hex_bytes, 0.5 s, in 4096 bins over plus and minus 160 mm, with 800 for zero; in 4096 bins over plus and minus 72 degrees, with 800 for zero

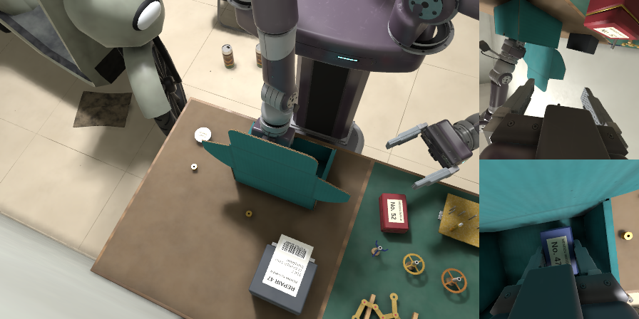R -8 891 396, -14 93 -33, -91 0 41, 56. L 289 773 332, -92 7 -38, 38 4 -92, 94. Base. Camera 926, -8 91 42, 100 9 0

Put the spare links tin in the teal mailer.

7FD7FD80E7FC7FF800456800800800800800800000800800800
